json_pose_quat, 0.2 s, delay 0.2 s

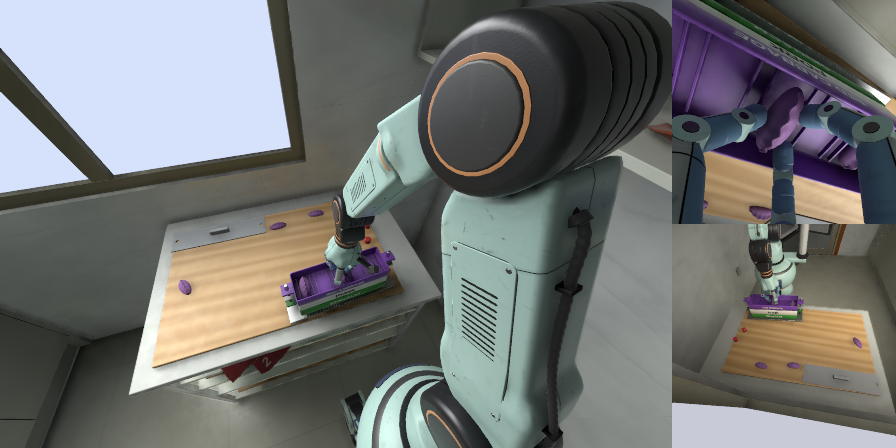R 357 68 951, 1 10 -99, -2 99 10, 29, tips 0 -23 146, 19 10 145, -19 10 146. Base. Camera 44 185 1552, 62 -21 -76, -32 -95 0
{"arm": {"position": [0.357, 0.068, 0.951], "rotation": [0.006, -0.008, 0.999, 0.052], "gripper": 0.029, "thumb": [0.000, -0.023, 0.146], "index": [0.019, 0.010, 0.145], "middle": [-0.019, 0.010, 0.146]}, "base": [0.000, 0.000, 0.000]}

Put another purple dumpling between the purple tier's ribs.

{"arm": {"position": [0.358, 0.069, 0.943], "gripper": 0.013, "thumb": [0.000, -0.018, 0.144], "index": [0.018, 0.007, 0.144], "middle": [-0.019, 0.008, 0.145]}}
